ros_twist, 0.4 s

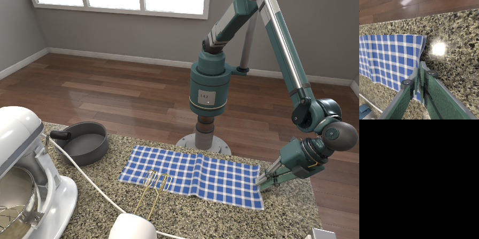R 915 304 31, 1 -50 -86, -1 86 -50, 3. Camera 1460 119 723, -75 -18 -63, -24 97 0

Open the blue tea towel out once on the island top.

twist: {linear: {x: 0.000, y: 0.000, z: 0.000}, angular: {x: -0.01, y: 0.00, z: 0.00}}
gripper: {position: 0.031}
